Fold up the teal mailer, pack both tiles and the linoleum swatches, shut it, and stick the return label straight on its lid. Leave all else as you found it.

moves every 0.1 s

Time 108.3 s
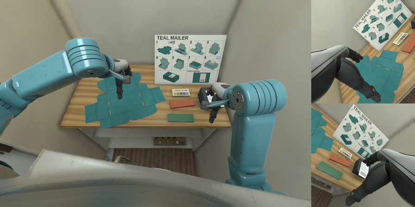C556 R548602317500600500517500599096t515488623i521606624m504606625e561608249 L468596337500600500483500401096t515512623i521394624m504394625e396571297 E510557

hold
Le504509497
Le512523493
Le519533489
L501500500e523535487
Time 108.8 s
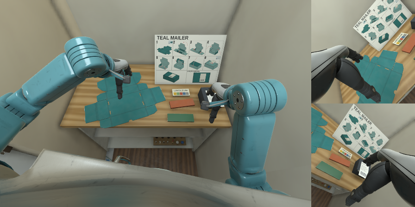C556 R549602317500600500517500599096t515488623i521606624m504606625e561608249 L468596337501600500483500401096t515512623i521394624m504394625e400579295 E510557

Le527534486
Le530533485
Le532531485
Le535528485
Le537525484
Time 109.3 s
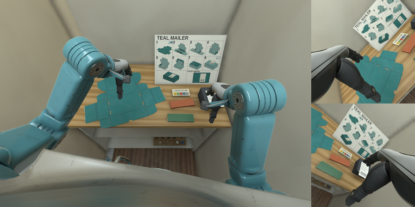C556 R549602317500600500517500599096t515488623i521606624m504606625e561608249 L468596338501600500483500401096t515512623i521394624m504394625e416595287 E510557

Le529517488
hold
hold
L499500500
hold
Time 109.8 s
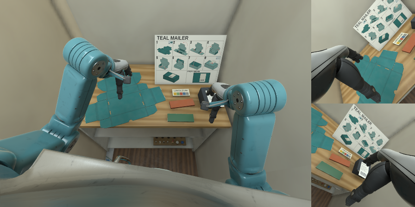C556 R549602317500600500517500599096t515488623i521606624m504606625e561608249 L468596337500600500484500401096t515512623i521394624m504394625e423600284 E510557

hold
B500502503
B500507513
B499515528
B499523543
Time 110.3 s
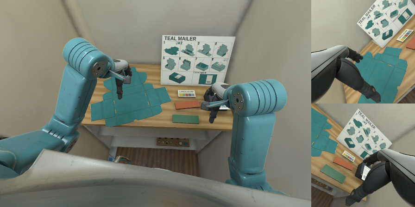C556 R548602317500600500517500599096t515488623i521606624m504606625e560608249 L468596337500600500484500401096t515512623i521394624m504394625e422600284 E510557

B498530555
B498535563
B497537568
B497538570
B497537568
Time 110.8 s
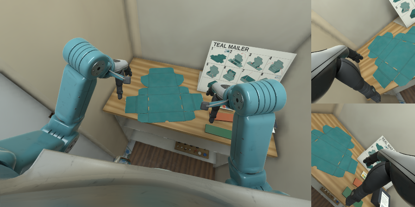C556 R548602317500600500517500599096t515488623i521606624m504606625e564608247 L468596337500600500484500401096t515512623i521394624m504394625e426600285 E510557

B498533563
L501500500 B498528553
B498522541
B499514527
B500506512
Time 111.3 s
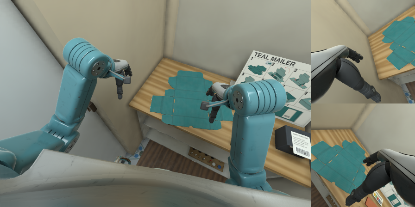C556 R549602317501600500517500599096t515488623i521606624m504606625e562608249 L468596338501600500483500401096t515512623i521394624m504394625e424600284 E510557

hold
hold
hold
hold
hold
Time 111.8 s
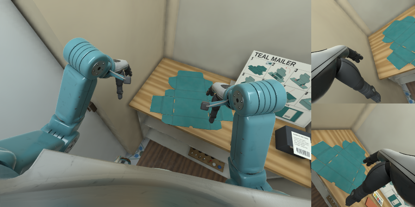C556 R549602317500600500517500599096t515488623i521606624m504606625e561608249 L468596338500600500484500401096t515512623i521394624m504394625e423600284 E510557

hold
hold
hold
R517506494500503500500t500502501i500498501m500498500e524501491 L510507509499500500500t500498501i500502501m500502500
R535511488500505500500t500507501i500493501m500492500e546500479 L521514518497500500500t500496501i500505501m500505500
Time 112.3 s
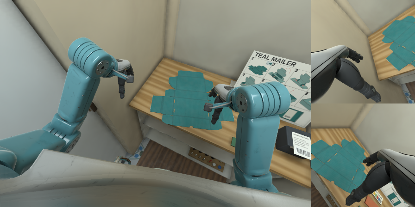C556 R553603315500600500519500598096t515489623i521604625m504605625e565608248 L471598340500600499484499401096t515511623i521396625m504395625e425599284 E510557

R545514486500506500500t500511501i500489501m500488500e544500471 L527517523496499501500m500505500
R544513486500506500500t500507500m500488500 L527516523497499501500t500495501i500504500m500505500
R541513485501506500500t500505500i500496500m500495500 L525517522497499500500t500493501i500504501m500501500
R541513485501506500500t500504500i500498500 L524517522497500500500t500498500i500501500m500502500e515492513
R543514485500507500500t500513501i500492501m500496500 L526517522498500500500e507487518
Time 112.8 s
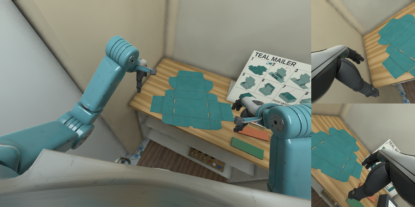C556 R576611308500600501530499595078t515501624i521593626m504593625e580608231 L484607352499600492484492402088t516504625i521402626m504400625e434597291 E510557

R544514486500507499500t500503500i500499500m500499500 L526517523498499500500e504483521
R543514486500506499500t500509500i500495500m500496500 L525517523497499500500e506481522
R542514486500506499500t500495499i500502499m500501500 L525517523497499500500e509480522
R543514485500507500500t500496500 L525517523497499500500e513480520
R543514485500507500500 L525517523497499500500
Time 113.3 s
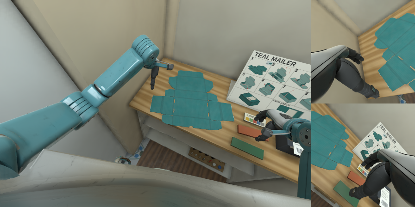C556 R598618300500600501541499591073t515503624i521591625m504592625e586606216 L497616363498599486487485402089t516505624i521401625m504401625e439587302 E510557

R543513485501506499500i500501500 L526516523497500500500
R540513486501506499500 L524515521498500500500
R525508491 L515510513
R509503497
hold
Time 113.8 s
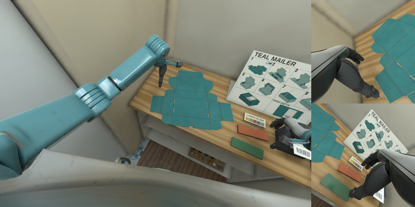C556 R612622296501600502547498588075t515502625i521592625m504592625e588603208 L505621370497598483487482402089t516505624i521401625m504401625e450581306 E510557

hold
L501500500
hold
R499504500e500504501 L501504500e502505499
R499510500e501510501 L500511500e504514498
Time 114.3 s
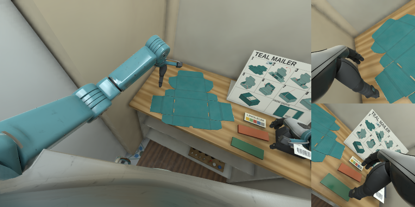C556 R611622295501600502547498588075t515502625i521592625m504592625e588603208 L505622370497599483487483402089t516505624i521401625m504401625e450581306 E510557

R500518500499500500500e502517501 L500519500499500500500e505523497
R501524501e501520500 L500524501e505528497
R500528501e499521498 L500528500e505530496
R500526500e499520498 L500525500e504528497
R500522499e500520499 L500522500e503526498
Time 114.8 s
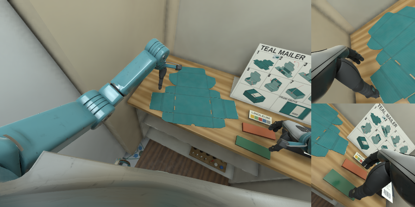C556 R611624294501600501547499588075t515502625i521592625m504592625e587602206 L505623368498598482487482403089t516505624i521401625m504401625e452584302 E510557

R500520500e501520500 L500520500e502525500
R500521500e501520499 L500522500e502526499
R500521500e501520500 L500522500e502526499
R500521500e500520500 L500521500e503526499
R500520500e501520500 L500520500e503526500
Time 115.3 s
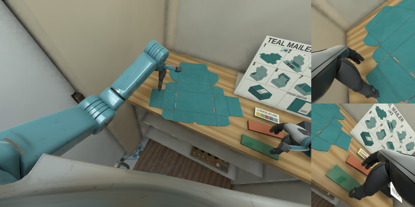C556 R611624291501600501547499588075t515502625i521592625m504592625e587601203 L504623366498598482487482402089t516505624i521401625m504401625e453586299 E510557

R500521500e501520499 L500521500e503527499
R500519500e502520500 L500519500e504527499
R500514500e503519501 L500513500e504525500
Re503511501 Le504515499
hold
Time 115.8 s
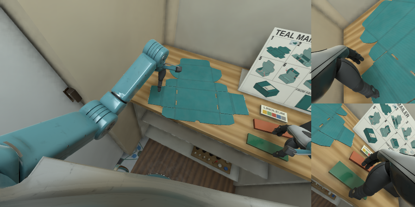C557 R610621288501600501547499588075t515502625i521592625m504592625e588601200 L504621363498598483487482402089t516505624i521401625m504401625e454589296 E510557

hold
L500501500500500500500
hold
L500501500
E495500
E475500
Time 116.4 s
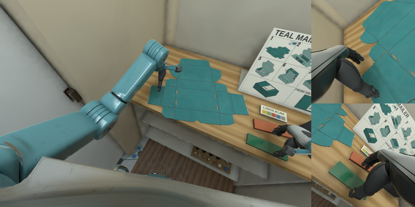C556 R610622289501600501546499589075t515502625i521592625m504592625e588601201 L504621363498598483487482402089t516505624i521401625m504401625e454589296 E510557

E450500
E433500
E437500
hold
hold
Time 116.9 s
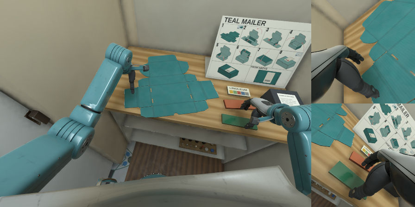C556 R590622318500600501520499598075t515502625i521592625m504592625e594601227 L468621359503598483515482403089t516505624i521401625m504401625e439589281 E493557

hold
hold
hold
hold
hold
R500514500i500499500
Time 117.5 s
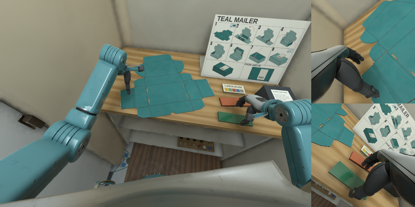C556 R588622320501600501518499598075t515502625i521592625m504592625e594601229 L465621359503598483517482403089t516505624i521401625m504401625e438589280 E492557

R500526500501501500500t500505500i500496500m500498500
R500521499t500501500i500499500m500499500
hold
hold
hold
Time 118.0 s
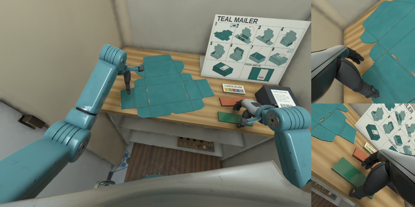C556 R588629320501600502518498598072t515504625i521590625m504591625e591602226 L465621359503598483517482403089t516505624i521401625m504401625e438589280 E492557

R501511500t500502500i500497500m500497500
R502520499t500507500i500491500m500492500
R501516499t500511500i500488500m500488500
Rt500511500i500488500m500488500
R500501500t500510500i500502500m500502500
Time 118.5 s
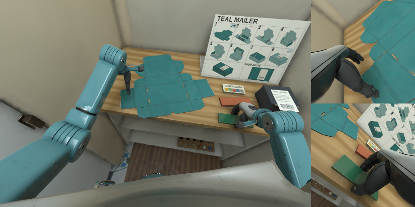C556 R589634320500600502518498598049t515514625i521578625m504579625e590602224 L465621359503598483517482403089t516505624i521401625m504401625e438589280 E492557

Rt500509500
Rt500502500i500496500m500497500
Rt501511498i500485499m500489499
Rt502520495i499478497m500486498
Rt502527493i499481496
Rt502530492i499480496m500489498
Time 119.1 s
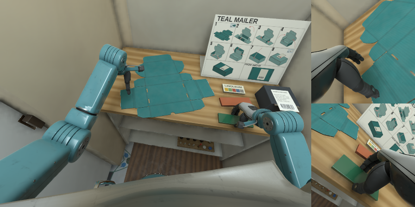C556 R589635320500600502518498598044t515518624i521577626m504578626e590602224 L465621359503598483517482403089t516505624i521401625m504401625e438589280 E492557

R500498500
R500490500
R500479500
R500468501
R500461501
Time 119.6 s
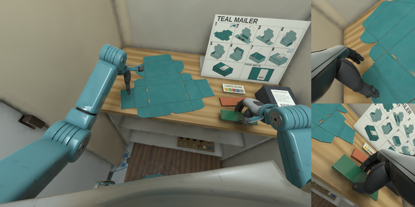C556 R589625320500600502518498598044t515518625i521577626m504578626e592602226 L465621359503598483517482403089t516505624i521401625m504401625e438589280 E492557

R500458500
R500460500
R500474500
R500490500
hold
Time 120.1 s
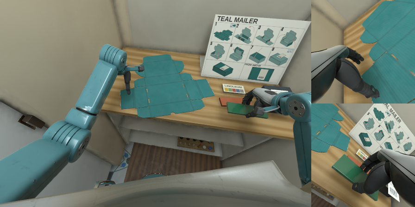C556 R589612319500600502518498598044t515518625i521577626m504578626e597600233 L465621359503598483517482403089t516505624i521401625m504401625e438589280 E492557

hold
R521501497
R541504495
R540518495
R525533496
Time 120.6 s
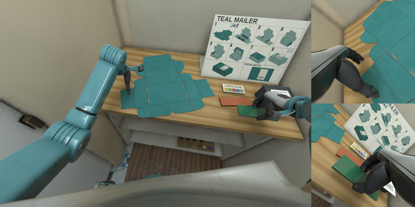C556 R602617318500600502518498598044t515518625i521577626m504578626e599598228 L465621359503598483517482403089t516505624i521401625m504401625e438589280 E492557

R511542498500500500500
R504543499
R501535500
R500523500
R499511500
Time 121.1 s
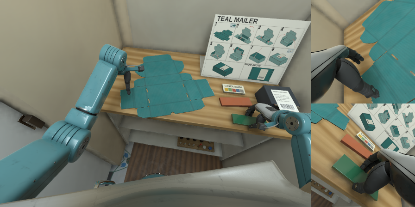C556 R604633318500600502518498598044t515518625i521577626m504578626e593600223 L465621359503598483517482403089t516505624i521401625m504401625e438589280 E492557

Rm501488497
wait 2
Rt500515497i500490498m500494498
Rt500501500i499500500m499500500
Rt500499500i500501500m500501500
Rt500499500i500502500m500502500
R500500500t500499500i500502500m500502500
Rt500498500i500503500m500503500
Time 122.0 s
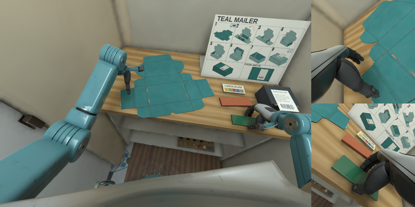C556 R604634318500600502518498598050t515515625i521579626m504580626e593600223 L465621359503598483517482403089t516505624i521401625m504401625e438589280 E492557

Rt500492500i500507500m500507500
Rt500487500i500512500m500512500
Rt500484499i500515499m500515499
Rt500486499i500513499m500513499
hold
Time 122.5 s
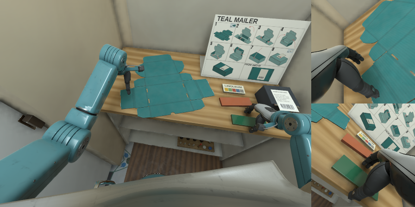C556 R604634318500600502518498598083t515499624i521596625m504596625e593600223 L465621359503598483517482403089t516505624i521401625m504401625e438589280 E492557

Rt500496500m500503500
hold
hold
R500488500
R500468500
R498453502
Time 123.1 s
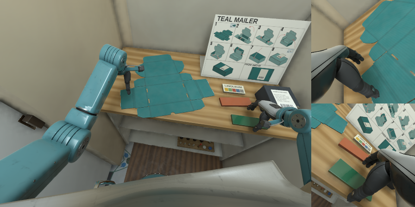C556 R604628318500600502518498598090t515494624i521599625m504599625e595599223 L465621359503598483517482403089t516505624i521401625m504401625e438589280 E492557

R494450506
R487460515499500501500
R477476528498501501500
R469489536498501500500
R466496540498501500500
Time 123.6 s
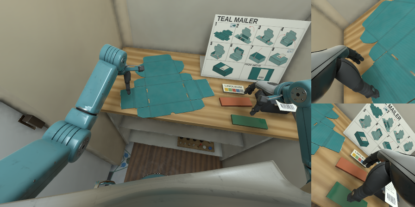C556 R593611330500600500519500598090t515494624i521599625m504599625e602598241 L465621359503598483517482403089t516505624i521401625m504401625e438589280 E492557

R465498540498501501500
R466499540498502501500
R465499539
R465499539499501501500
R465499539499501501500
